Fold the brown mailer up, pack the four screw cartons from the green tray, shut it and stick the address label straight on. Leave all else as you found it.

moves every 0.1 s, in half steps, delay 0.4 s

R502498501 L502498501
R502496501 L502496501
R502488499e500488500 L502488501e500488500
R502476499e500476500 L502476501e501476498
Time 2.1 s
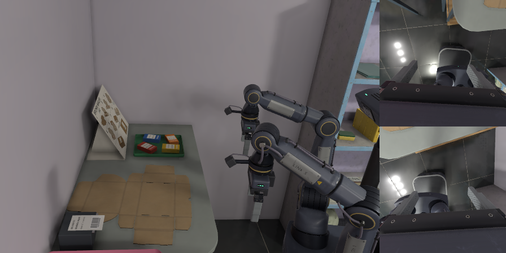C525 R567662548500600500508500600110e641627543 L557656445500600500508500600110e623631419

R502464501e500464500 L504464501e502464499
R502458501e498460499 L502456499e499460502
R502448501e497458497 L502446499e497458503
R502448501e497458497 L502448501e497458503
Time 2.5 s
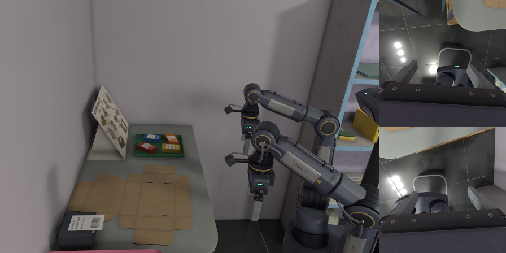C525 R567660548500600500508500600110e641626543 L557655445500600500508500600110e623630419

R502452501e499458498 L502452501e500456506
R502454499e500456500 L502454501e501454502
R502456499e500456500 L502456501e500456500
R502456501e500456500 L502456499e500458500
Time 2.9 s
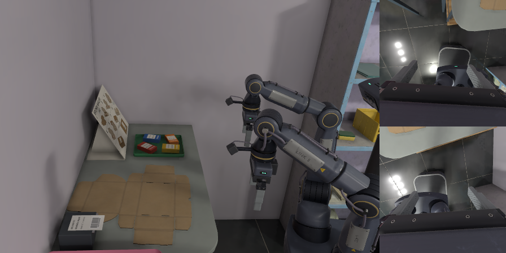C525 R567651548500600500508500600110e641618542 L557645445500600500508500600110e623622420

R502454501e499456498 L502454501e500456500
R504454501e500456500 L502454501e500456500
R502454501e500456500 L502454499e498456499
R502456501e500456500 L502456501e501456498
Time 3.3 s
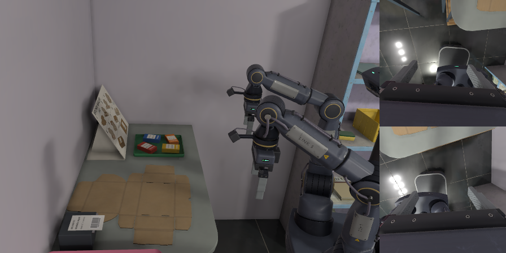C525 R567641548500600500508500600110e641609542 L557635445500600500508500600110e623612420

R502456499e499458498 L502456501e499458502
R502456499e500458500 L502456501e500458500
R502456501e500456500 L504454501e501458498
R504456501e500456500 L502456499e501456498
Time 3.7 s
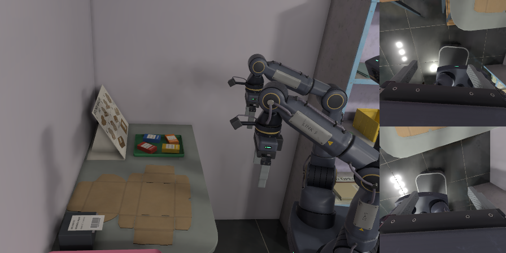C525 R567632548500600500508500600110e641599542 L557626445500600500508500600110e623603420

R502456501e500456500 L502456501e500458500
R502456499e500456500 L502456501e499458498
R502464501e502458501 L502464501e502458494
R504474501e504462501 L502474499e504464495
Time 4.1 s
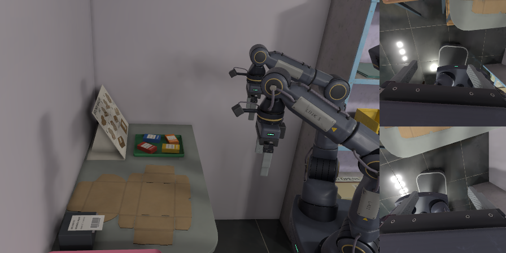C525 R567623548500600500508500600110e641590542 L557617445500600500508500600110e623594420

R502486501e504478501 L504486499e503478497
hold
L502498501
hold
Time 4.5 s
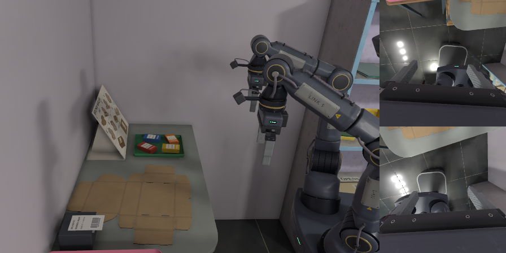C525 R567614548500600500508500600110e641581542 L557609445500600500508500600110e623585419

hold
R504498499
B502498501
B508491504
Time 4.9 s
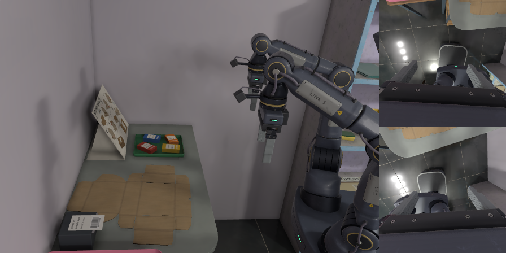C525 R567614548500600500508500600110e641578543 L557608445500600500508500600110e623582419

L501498502 B517483509
B525475513
B532467516
B538461519
B543457522
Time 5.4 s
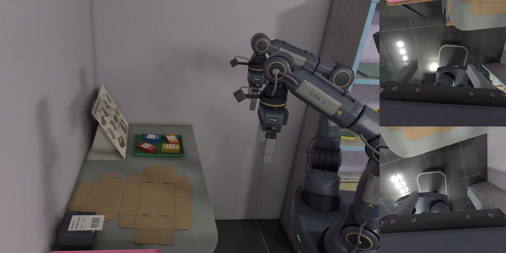C525 R566613548500600500508500600110e640578544 L557608445500600500508500600110e622582420

B546453524
B548452524
B548452524
R502498501 B546454523
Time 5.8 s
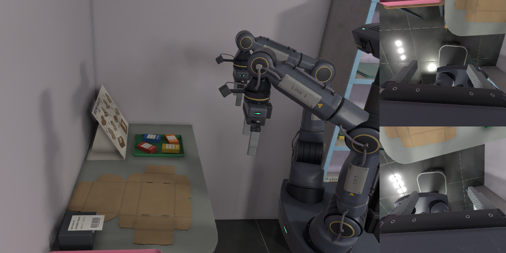C525 R551614559500600500503500600110e626578557 L547608455500600500503500600110e614582433

B542457522
B537462519
B531469516
B523477512
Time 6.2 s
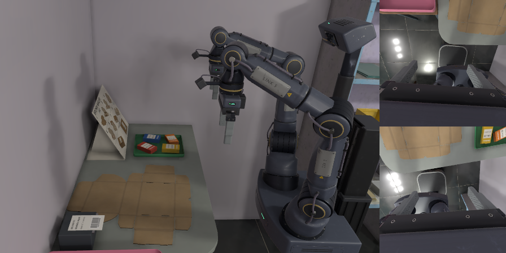C525 R528614572500600500496500600110e603578575 L530608469500600500496500600110e599582451

B515484508
B507492503
hold
hold
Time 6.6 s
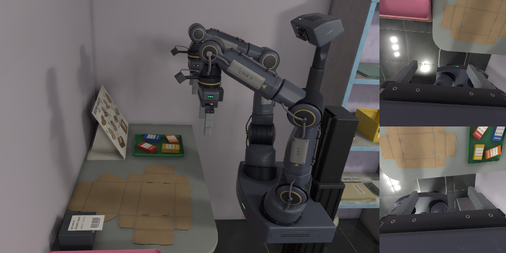C525 R508614582500600500491500600110e583578590 L517608479500600500491500600110e587582464

hold
hold
hold
hold
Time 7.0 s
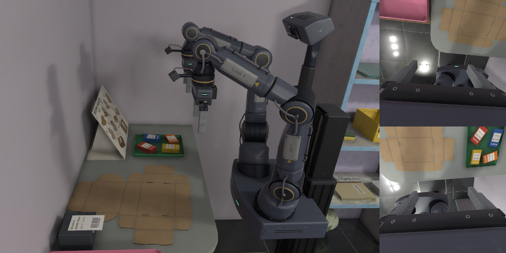C525 R504613584500600500489500599110e578578593 L514607481500600500489500599110e584582468

hold
R502542499500500500494 L500544508500502500493
R502584499498502499488 L496588515502502501486
R503604497 L495610519502502501500
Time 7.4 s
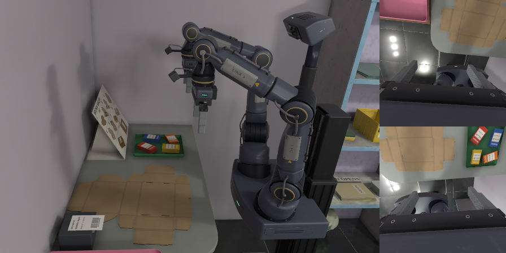C525 R503614584500600500489500599110e578578593 L513608481500600500489500599110e583582468

R503602497498502501482 L495608519504502501479
R503600497498502501500e506500508 L495606519
R503600497498502501490 L495606519502502501488
R501600496498502501500 L495606519502502501500
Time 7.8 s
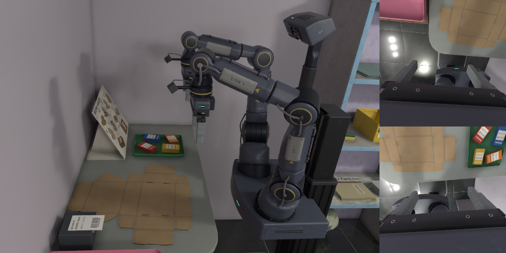C525 R504625584501600499490501600110e579578595 L513620483500600501490499600110e586582467

R501600496498502501494 L495606519504502501493
R503600497498502501500 L495606519504502501500
R503598497498502501494 L495606517504502501493
R503600497498504501500e464504459 L495606519502504501500
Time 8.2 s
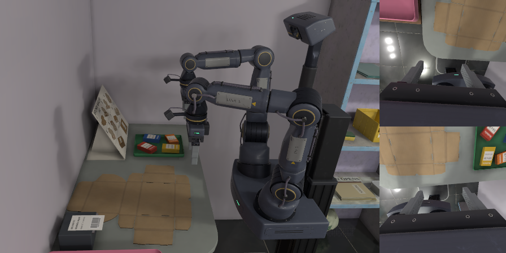C525 R504647583500600498491502600086e580578597 L511643487500600502492498600082e587582466

R501602496498502501494e455508454 L495608519501504502493
R501600496498502499500e447512458 L495606519501502502500
R503598497498502499494e441516465 L495604517504502501496
R503600497498502501500e435520467 L495606517
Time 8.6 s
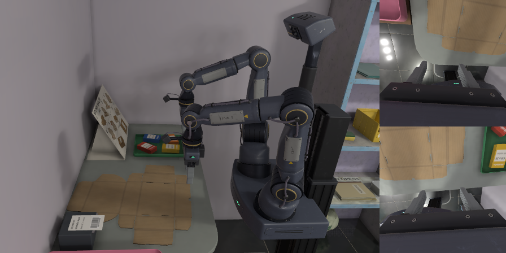C525 R504669582500600496493504600074e576578593 L509666491500600505493495600069e582583467

R501600496496502501494e429526472 L496606513502502501500
R501600496 L499608510
R502594499498502501500 L501602504
R502558499 L501562502
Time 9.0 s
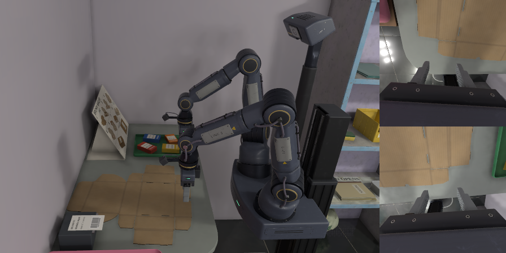C525 R504691581501600495495505600062e565581584 L508689495500600506496494600058e570585469

R502520499 L502522501501500502497
hold
hold
L502498501500500500497
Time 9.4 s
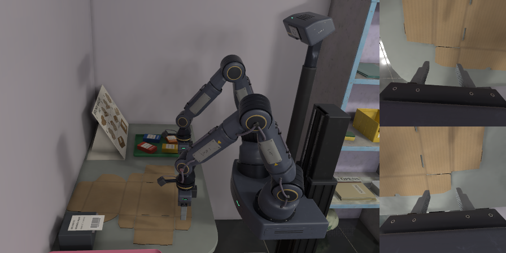C525 R504711580501600493496507600056e549587579 L507711496501600507496493600058e555591473

L502498501500500500497
L502498501500500500497
hold
hold
hold
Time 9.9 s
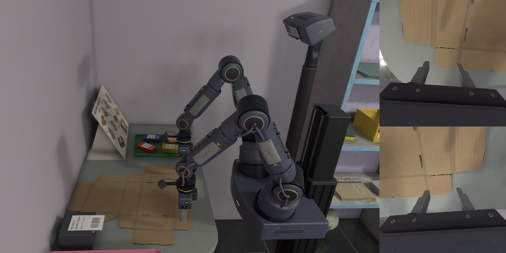C525 R504712580500600493496507600056e547588579 L507712496499600507496493600058e553592473

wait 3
R502498501 L502498501
hold
hold
R505542497 L500540506
R505580495500502500500 L499578510500502500500
R503574497 L498572508
R502540499 L499540502
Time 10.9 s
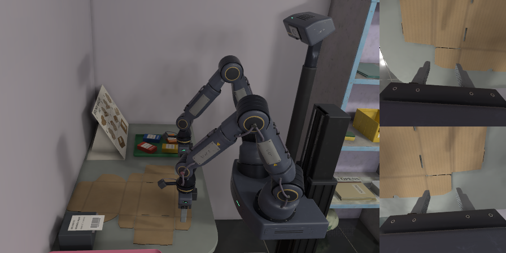C525 R504712580500600493496507600056e547588579 L507712496500600507496493600055e553592473

R504516499 L504516501
R502508499 L504510501
R500504500
hold
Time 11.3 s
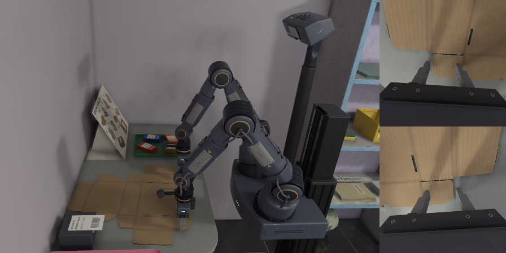C525 R504725579500600493497507600056e538594578 L506724498500600507497493600055e544598476

hold
L501502502
R501502496 L501500504
R502500492 L502500509
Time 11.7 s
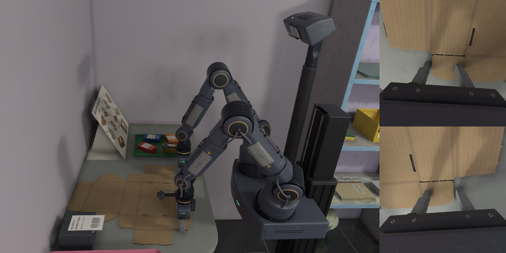C525 R504726579500600494497506600056e536596578 L507726498500600507497493600055e542599476

R501500488 L502500513
R501500488 L502500513
R501498490 L502498507
R502492492 L502492507
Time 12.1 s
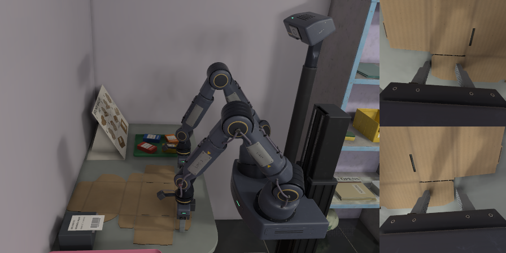C525 R504726579500600494497506600057e536596577 L507726498500600506497494600055e542600477

R504488493 L504488509
R509490498 L513490514502498501500
R513494504498496501500 L522494519
R522498510 L532496526502496501500
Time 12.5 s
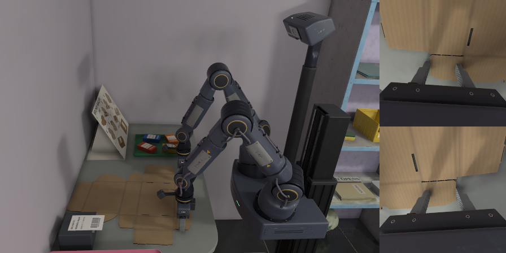C525 R504726578500600494497506600058e536596576 L507726499500600506497494600056e542599478

R527498516496494499500 L541498530
R528498518496494499500 L545498532504494501500
R529498516498494499500 L543498531504494501500
R526498512498494499500 L536498527502496499500
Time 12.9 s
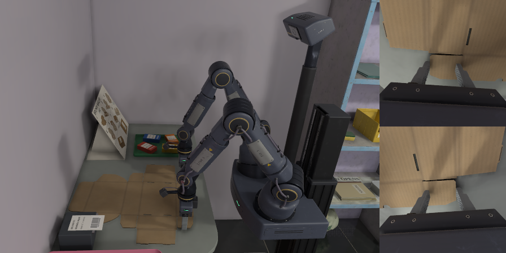C525 R506724580500600494496506600058e538594577 L509724500500600506495494600056e544598479

R521496508 L529496523502498499500
R513486499 L515486519
R507474491 L506474516
R504464485494498498500 L501464517506500502500
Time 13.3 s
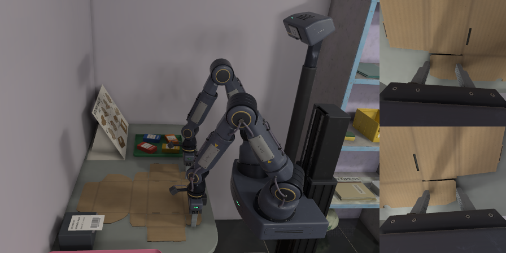C525 R511724584500600494492506599058e539593583 L518724506499600506491494599056e547595484

R504460478488500499500e534478512 L500460523512500501500
R504456472480500498500 L500456529520500502500
R505456466471500498500 L498456535528500504500
R507460460466500496500 L497460541534500504500
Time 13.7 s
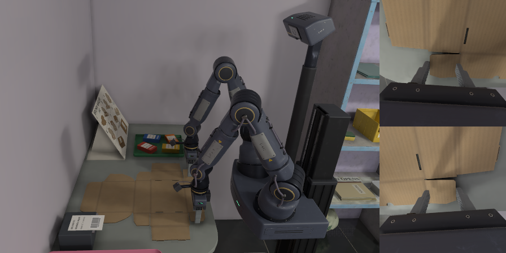C525 R513721585500600494491506599058e542591584 L521721508500600506490494599056e550593485

R506466456464500496500 L498466543536502504500
R507472452466498496500 L498474545536502504500
R507480452466498496500 L497482547534500504500
R507488452468500497500 L497490547532500503500
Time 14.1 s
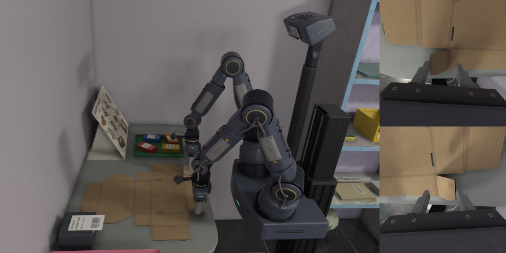C525 R514712581501598480491520598058e550586590 L520712512498598519490481598056e556589477

R505496452468500497500 L497496547532500503500
R505506454471500498500 L498506543529500502500
R504516457476500497500 L498516543523500500503
R505522460 L499522541515500500500
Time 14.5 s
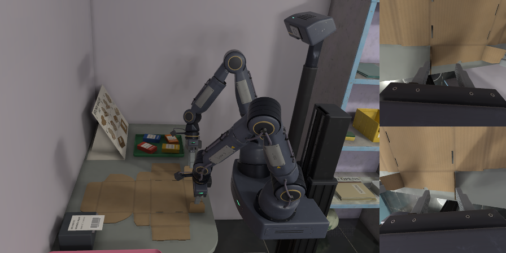C525 R515705573504591459491541591056e553585599 L519705521495591541491459591054e559591465

R505526466494500500500 L500526535
R508534473 L502534530
R505538481 L500540521
R504540487 L501542513
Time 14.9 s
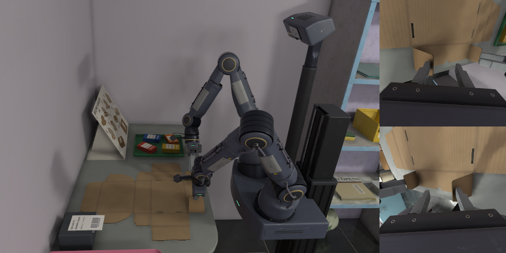C525 R515707563506583444492556582056e548588603 L518707530495583556491444582055e554598457

R503540490 L500540508
R501532496e468524497 L501530504
R500514500e485510494 L500512500
R496472513510500503500 L500472485492500500500
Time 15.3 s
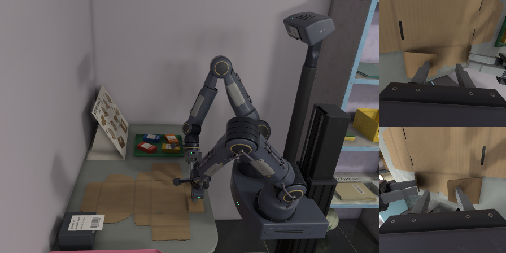C525 R516715558506582443492557582056e540593602 L518715535495582557492443582057e545604459

R489430530520500502500 L497432468480502498500
R482404541532500503500 L489406457465502498500
R470410546543500504500 L479410450457500496500
R452440565540500505500 L466438428459498497500
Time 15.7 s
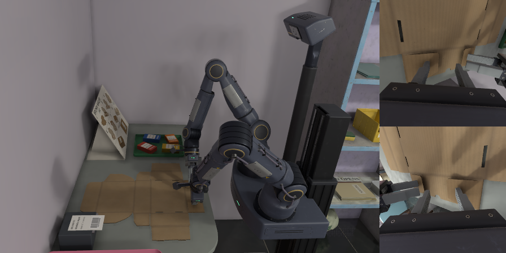C525 R516719557506582443492557582055e534597602 L518719536495582557491443582056e540608460

R443476584530502502500 L460476406470498498500
R440502595525502501500e473510480 L457500394476500497500
R441510598520500502500e459518484 L460510391480500498500
R445512599518498503500 L462514392482500499500
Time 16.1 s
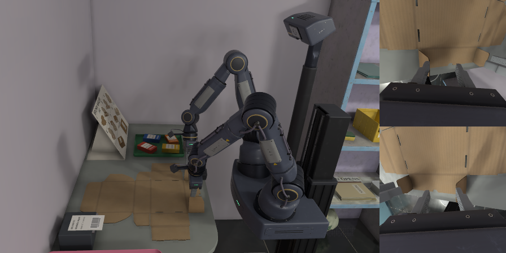C525 R511701566503594465490535593056e554585595 L514701526497594535491465593057e557590472

R445516597518500503500 L463516396482500499500
R446530589518500503500 L463530404484500499500
R451550576514500502500 L467548418485500500500
R465576550510500501500 L475576443490500499500
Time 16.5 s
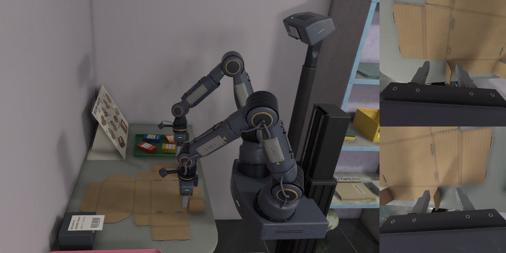C525 R498702586502598481490519598056e550586591 L506702504498598519490481598057e559589472

R478588525 L483588472
R492560506 L494560490
R499522502 L499522498
hold
